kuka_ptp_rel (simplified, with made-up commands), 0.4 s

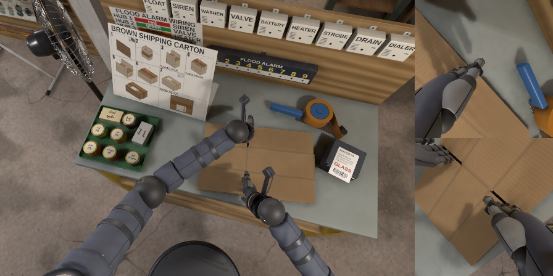R joints 29 28 -50 113 43 -73 129, 459 15 100, 0 90 -43, 48 -38 -79, 29, tips 56 104 74, 26 141 100, 6 154 101, -16 146 96, -40 123 85. L joints 50 1 -45 59 32 -63 135, 704 -62 102, 39 -81 -43, -26 -55 79, 28, tips 56 -104 74, 26 -141 101, 6 -152 104, -15 -143 100, -39 -122 87. Torso joints 798. Base. Camera 262 7 992, 35 13 -93, 34 -94 -1

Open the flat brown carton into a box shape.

R: PTP_REL {A1 -0.20, A2 -2.33, A3 -2.09, A4 0.85, A5 -3.15, A6 -0.98, A7 2.86}
R: GRIP(28.3)
R: SET_ring({ring_x -0.9, ring_y -0.6, ring_z 0.2})
L: PTP_REL {A1 -2.14, A2 4.24, A3 -0.76, A4 6.51, A5 1.11, A6 -1.65, A7 1.30}
L: GRIP(28.4)
L: SET_middle({middle_x -1.1, middle_y -0.7, middle_z -0.3})
L: SET_ring({ring_x -2.3, ring_y -0.5, ring_z -0.9})
L: SET_little({little_x -0.1, little_y -1.0, little_z -1.1})
